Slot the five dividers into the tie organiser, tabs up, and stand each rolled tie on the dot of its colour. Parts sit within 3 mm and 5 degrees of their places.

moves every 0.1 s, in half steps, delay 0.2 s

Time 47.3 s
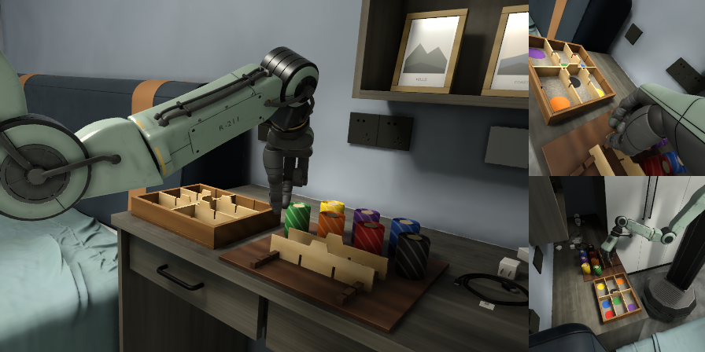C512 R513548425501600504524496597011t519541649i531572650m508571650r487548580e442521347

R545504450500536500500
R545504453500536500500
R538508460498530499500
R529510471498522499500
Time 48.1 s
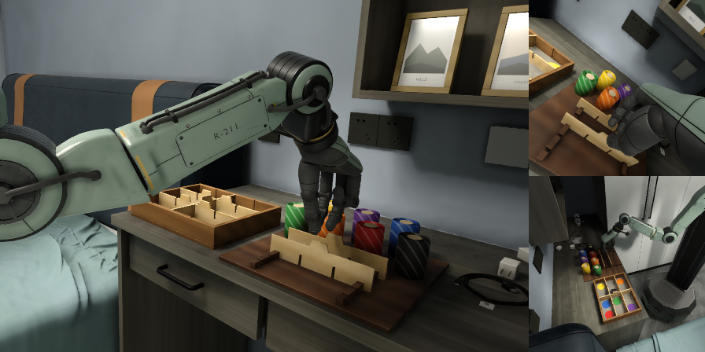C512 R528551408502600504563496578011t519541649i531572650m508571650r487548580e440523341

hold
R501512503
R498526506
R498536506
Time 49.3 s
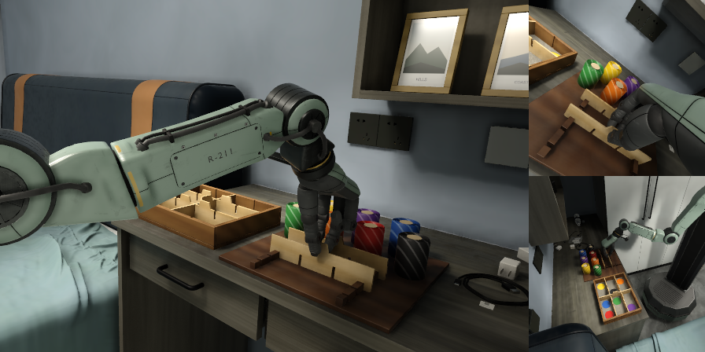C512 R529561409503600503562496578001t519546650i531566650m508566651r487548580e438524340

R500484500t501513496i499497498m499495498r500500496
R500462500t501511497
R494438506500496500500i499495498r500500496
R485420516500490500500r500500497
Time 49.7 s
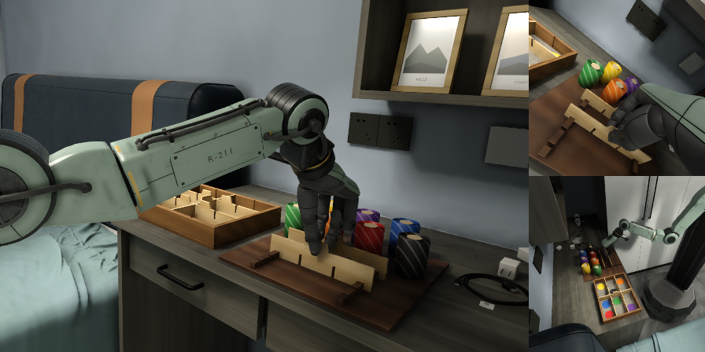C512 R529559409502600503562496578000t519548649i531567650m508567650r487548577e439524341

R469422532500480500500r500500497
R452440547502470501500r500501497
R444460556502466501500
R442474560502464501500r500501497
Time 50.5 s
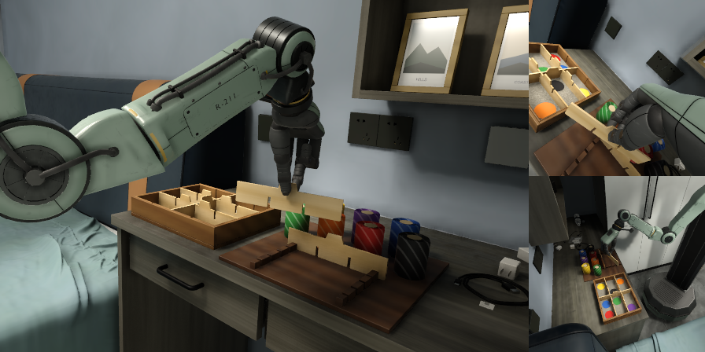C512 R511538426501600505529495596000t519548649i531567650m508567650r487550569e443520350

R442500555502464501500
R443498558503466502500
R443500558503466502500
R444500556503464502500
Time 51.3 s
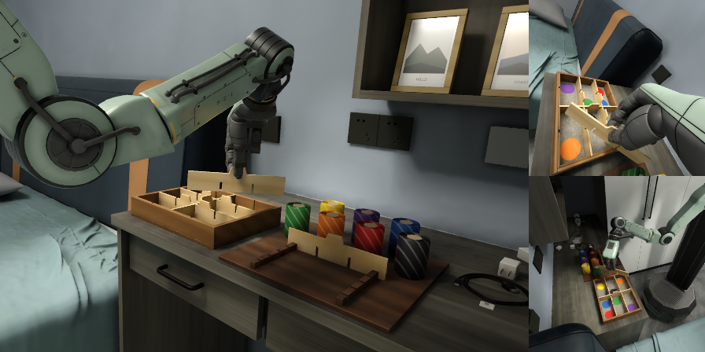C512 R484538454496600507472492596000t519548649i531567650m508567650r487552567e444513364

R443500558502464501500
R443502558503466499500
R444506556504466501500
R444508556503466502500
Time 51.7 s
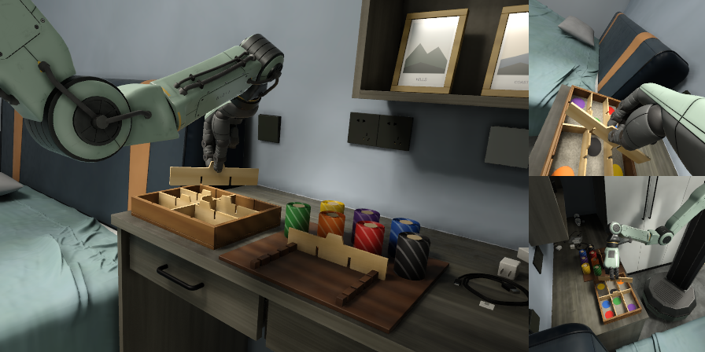C512 R473538465494600507450491586000t519548649i531567650m508567650r487552567e444507375

R447516556502466501500
R448524554503468499500
R458532542503474499500
R474538526502484501500
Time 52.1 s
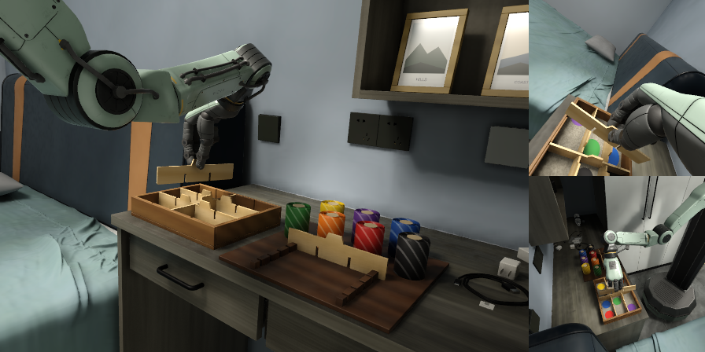C512 R461541478491599506429489570000t519548649i531567650m508567650r487552567e444497387

R488530511502492501500
hold
R500500500
hold
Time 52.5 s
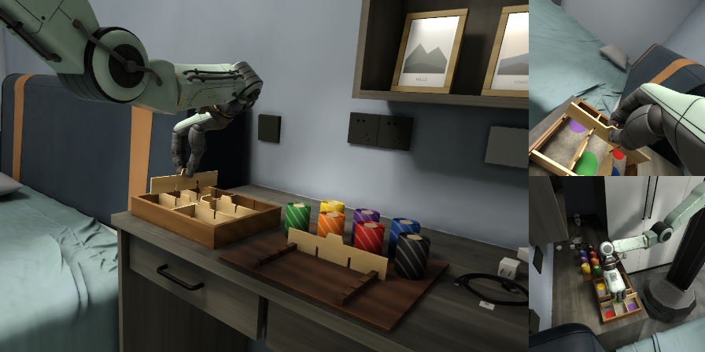C512 R456548483490599506422489561000t519548649i531567650m508567650r487552567e444492391

hold
R501502498
R501506498498502496500t502509497m500494497
R503508499
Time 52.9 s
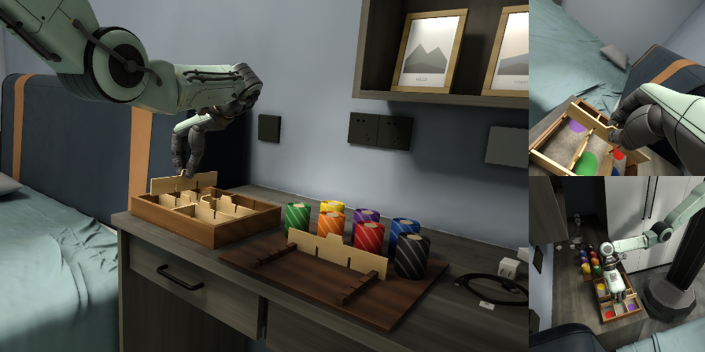C512 R456548483491599506422489562000t519548649i531567650m508567650r487552567e444492391

R502506501498500499500
R502506501
R502506501497500501500
R502506501
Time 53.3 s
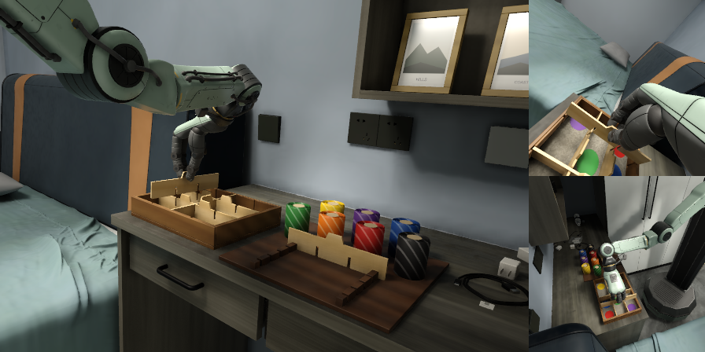C512 R456550483492600505422490562000t520548649i531567650m508566650r487552567e444492391

R500506500499500502500
R500506500500500500500
R502504501501500498500
R500506500504500498500
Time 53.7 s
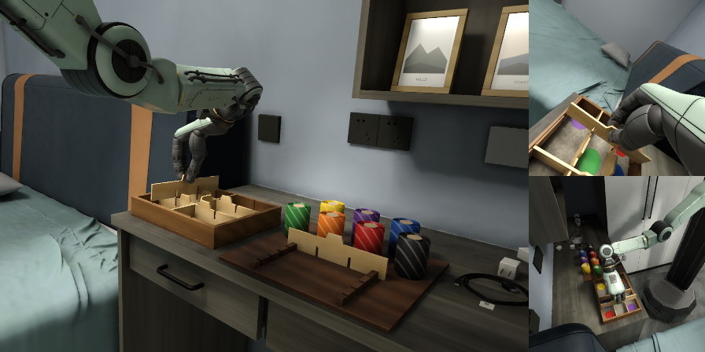C512 R457551483492600504422491562000t520548649i531566650m508566650r487552567e445491392

R497506498505500496500
R497504498505500496500
R497504498
hold
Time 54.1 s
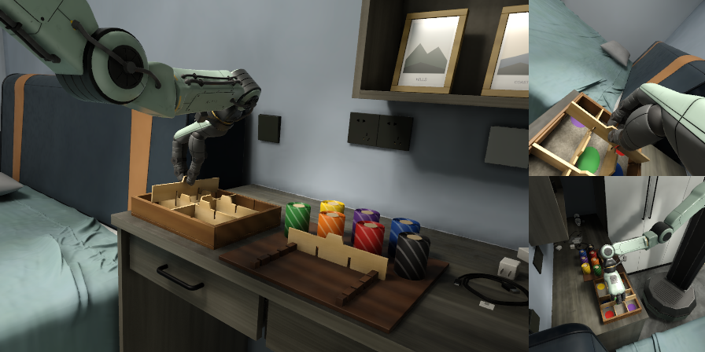C512 R456552483494600507422491562000t519547649i531566650m508566650r487552567e443494390

hold
hold
hold
R502498501498500499500
R502498504
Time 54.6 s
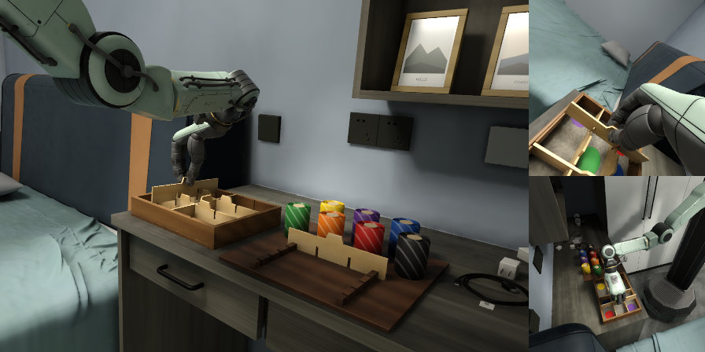C512 R456553483494600507422491562000t519547649i531566650m508566650r487552567e443494390

R501498503498500499500
R499500502501500498500
R500502500
R499502497502500497500
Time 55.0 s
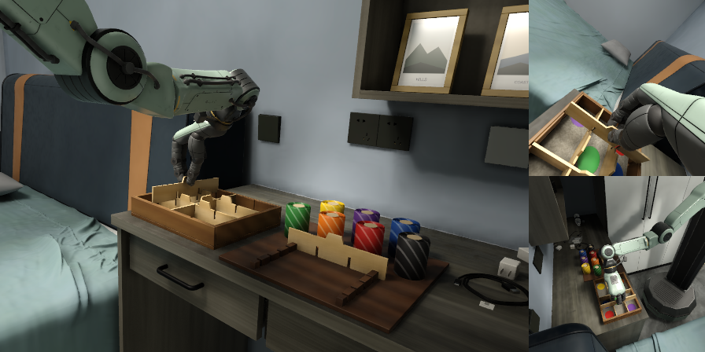C512 R456552483495600506422492562000t520547649i531566650m508566650r487552567e443493391

R499502497
R497502498
hold
hold
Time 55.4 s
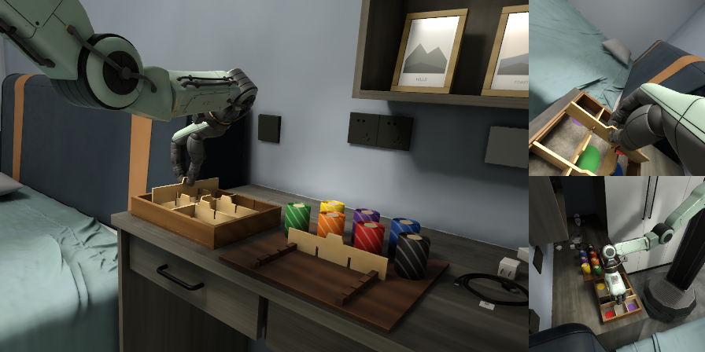C512 R456553483496600507422492562000t520547649i531566650m508566650r487552567e442495389

hold
R500510500
R500518500
R500526500501500498500
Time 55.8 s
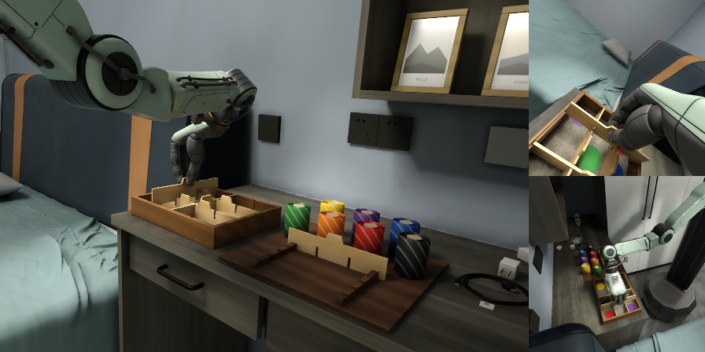C512 R456554483496600507422493562000t520547649i531566650m508566650r487552567e442495390

R500530500
R500528500
R500518500t501507498i499497499m499496498
R500510500t500502499i500499499m500499499
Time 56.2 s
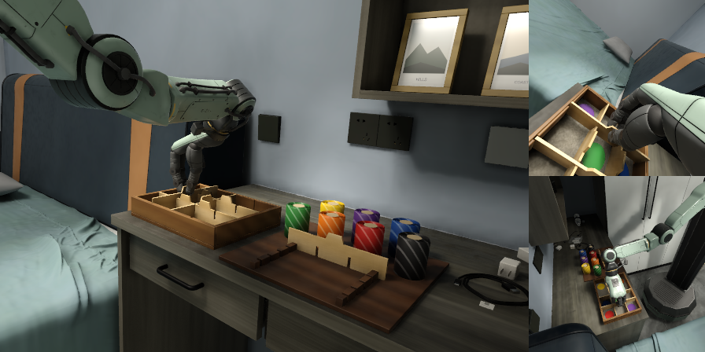C512 R456560483497600508422493562000t520547649i531566650m508566650r487552567e442495390

R500504500t500499500i500501500m500501500
hold
Rt500499500i500501500m500501500
Ri500501500m500501500
Rt500497500i500503500m500503500
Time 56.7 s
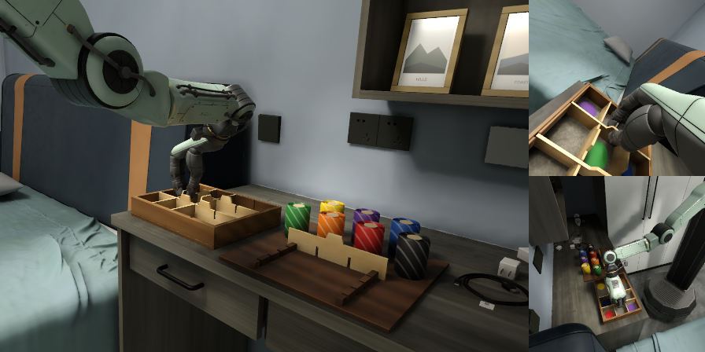C512 R456561483497600508422493562004t519545649i531568650m508568650r487552567e442494390

Rt500494500i500505500m500505500r500498504
Rt500495500i500503500m500503500r500497507
R501482498t500498500r500497508
R502462497500502500500r500499507
R520454484499512502500r500500505
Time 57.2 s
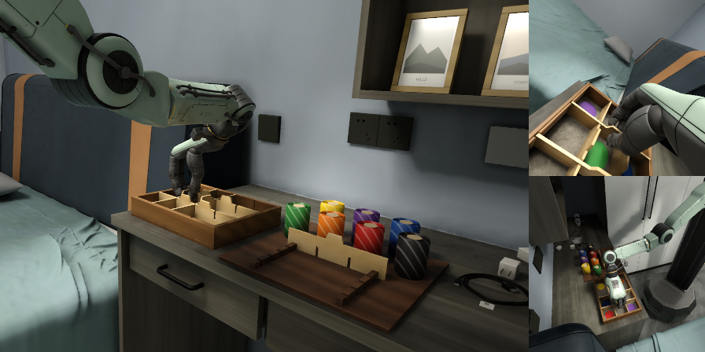C512 R456560483497600508422493562013t519540649i531572650m508572650r487549574e442495390

R541456467499522502500r500500503
R555464457499530502500r500500502
R562478452499534502500
R565488449499536502500
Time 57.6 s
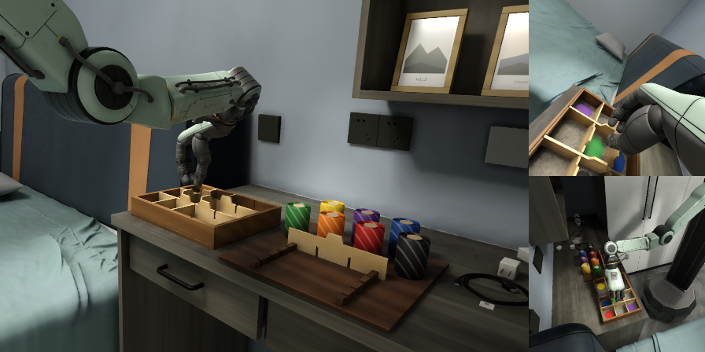C512 R465550475498600508434492575012t519541649i531572650m508572650r487549579e443502382

R565494449499536502500
R566498450497536501500
R566498450497536501500
R565500449497536501500
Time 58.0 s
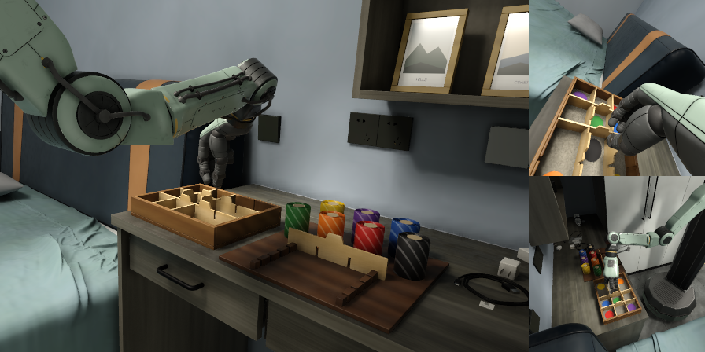C512 R478548465499600508454492589012t519541649i531572650m508572650r487549580e444509371

R563500451500536500500
R563500451500536500500
R563500451497536501500
R565502452497536501500
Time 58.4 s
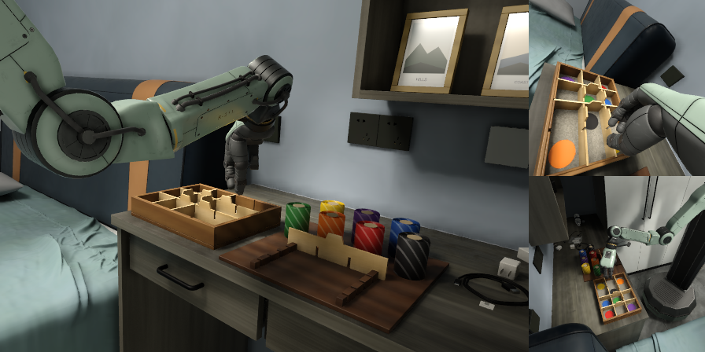C512 R494548453500600507484493598012t519541649i531572650m508572650r487549580e444514362

R565500452498536499500
R565500449498536499500
R563500451498534499500
R563500451499534502500
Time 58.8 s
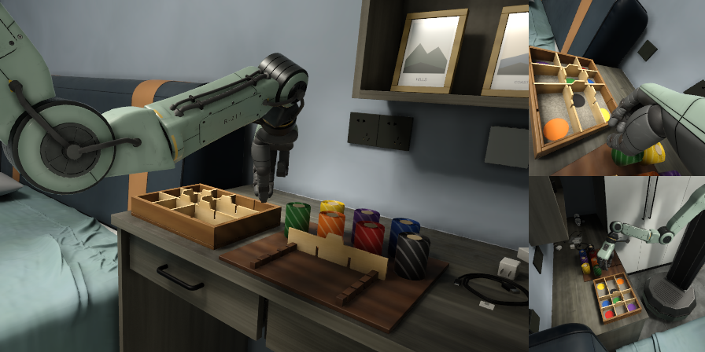C512 R509548442501600506512494599012t519541649i531572650m508572650r487549580e445516356

R563502451499536502500
R566502450498536499500
R565502452498536499500
R563502451497536501500
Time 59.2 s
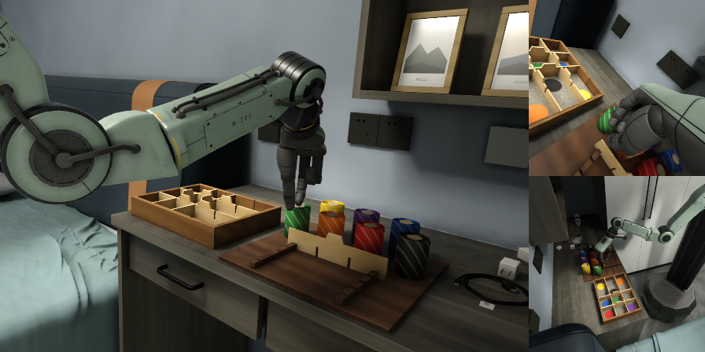C512 R523549431502600505538494592012t519541649i531572650m508572650r487549580e447517352

R562504452497536501500
R555508460498530499500
R539512470498522499500
R521510483498512499500
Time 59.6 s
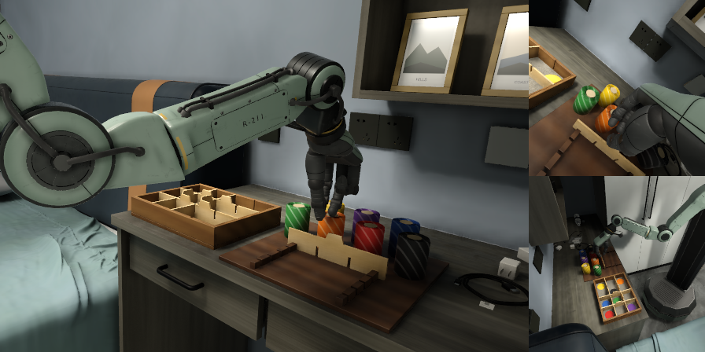C512 R535550422502600504558496582012t519541649i531572650m508572650r487549580e449517349

R507504493
hold
hold
R499502502
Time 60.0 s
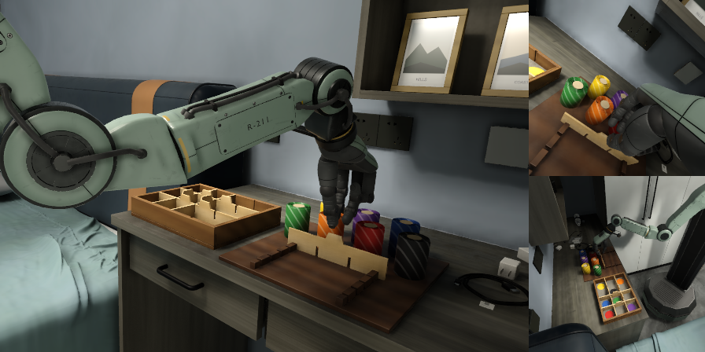C512 R538551419502600503562496578012t519541649i531572650m508572650r487549580e450517349

R498514503500502500500
R498528503
R499536502
R499538502501500498500t500503499i499499500m500498500
R500528500t500507499i499496500m500495500
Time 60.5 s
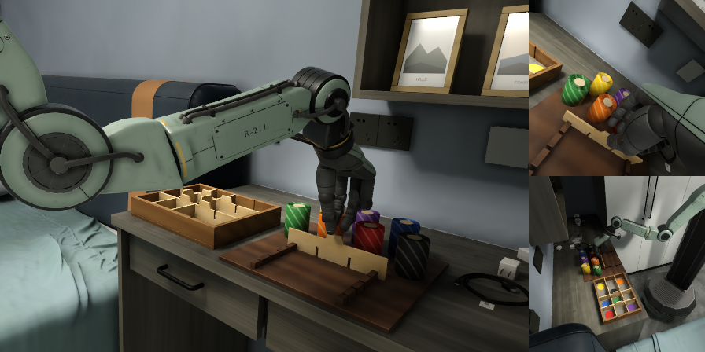C512 R537556420502600503563496578012t519541649i531572650m508572650r487549580e448517348

R500516500t500506500i500496500m500495500
R500508500i500495500m500495500
Ri500495500
Rt500499500i500495500m500500499
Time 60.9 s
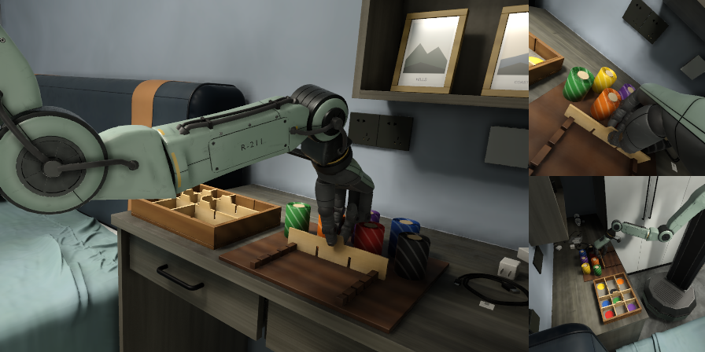C512 R537561420503600504563495578002t519546649i531567650m508567650r487549580e447518348

R498500499t501503499i500499500m500498499
R498496499t501508498i499499499m500497499r500500499
R500480500t501512496i499498498m499495498r500500496
R499456502i499496498
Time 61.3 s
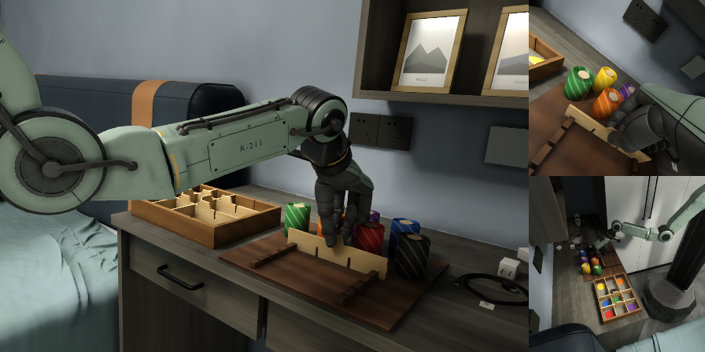C512 R537560420503600504563495578001t519546649i531566650m509566650r487549579e447518348

R494430506500494500500t501510497m499494498r500500496
R485416512500486500500r500500497
R471424522500476500500m500495498r500500497
R461444530499468502500r500501497
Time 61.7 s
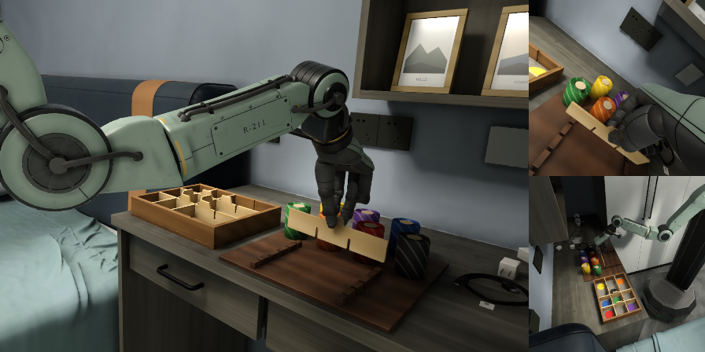C512 R535545421503600504557495582000t519547649i531566650m508565650r487549574e449516349

R459462533499466502500
R459472533501466503500r500501497
R456484534501464503500
R456486534502464501500r500501497
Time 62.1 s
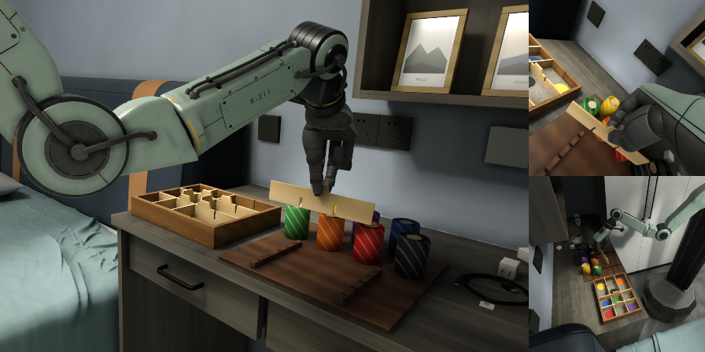C512 R526537429501600504534495594000t519547649i531566650m508565650r487550570e452514353

R456490534502464501500
R458494532500464500500
R458496532500464500500
R458496532502466501500
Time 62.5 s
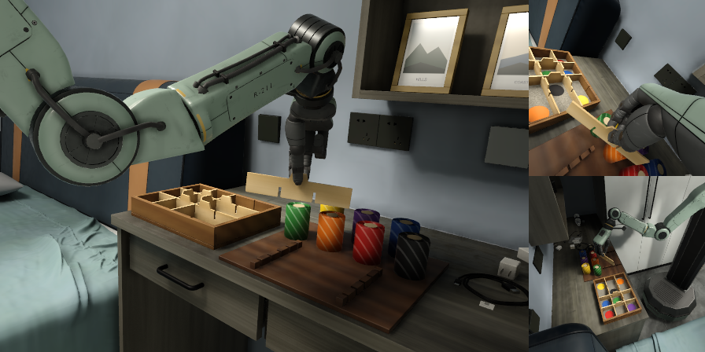C512 R517535435501600505510495599000t519547649i531566650m508565650r487551568e453512356

R458498532501466503500
R456500534499464502500
R458500535500464500500
R459502533502466501500
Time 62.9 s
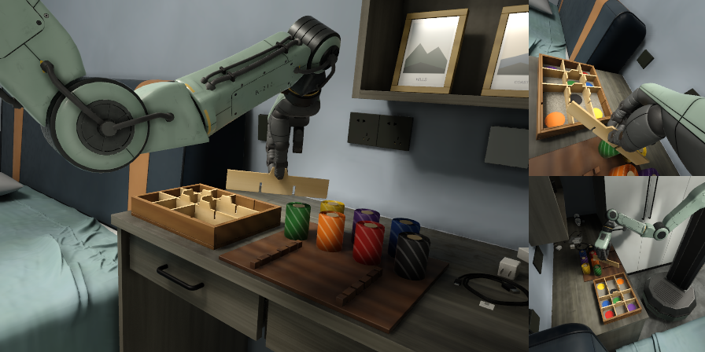C512 R507535443499600504480495598000t519547649i531566650m508565650r487551568e454508361

R458502532502466501500
R458502532500466500500
R458504532500466500500
R458508532502466501500
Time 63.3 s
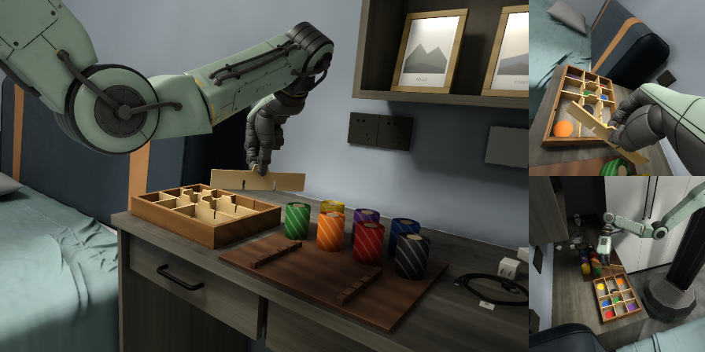C512 R498536450498600504458495591000t519547649i531566650m508565650r487551568e455504367

R458512532501466503500
R456516534500464500500
R459524533500466500500
R461532530500468500500
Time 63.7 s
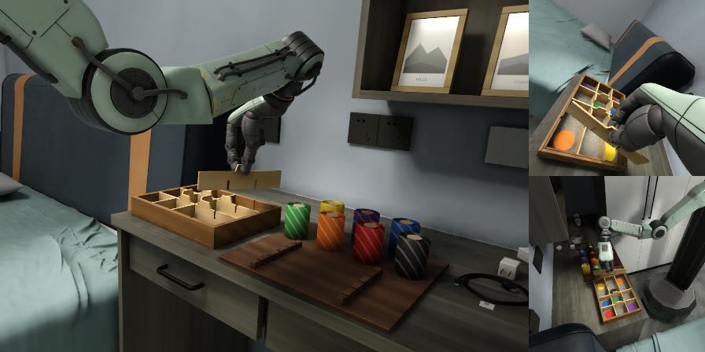C512 R488539458497600504433495574000t519547649i531566650m508565650r487551568e455499375

R471538522500476500500t500509497m500494497r500501499
R482538512500488500500
R493526503502496501500
hold
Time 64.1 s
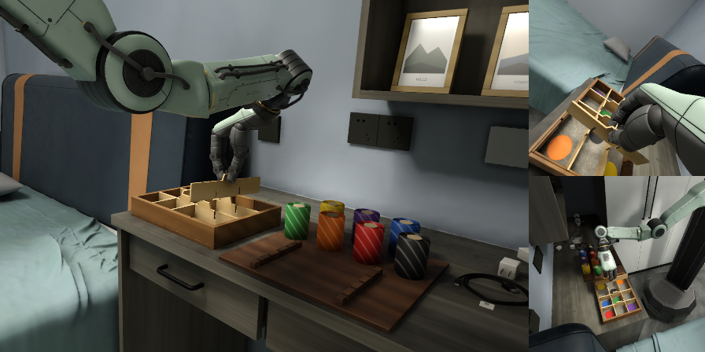C512 R482547462496600503422495563000t519547649i531566650m509565650r487552567e455494381

hold
hold
R500504500501494498500
R501508498502490497500
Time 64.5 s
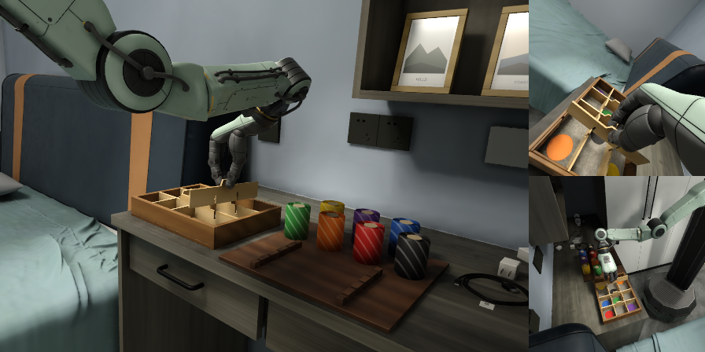C512 R482547462495600504422494563000t519547649i531566650m509565650r487552567e455495380

R501506498
R501506498500498500500
R500506500497498501500
R502506501
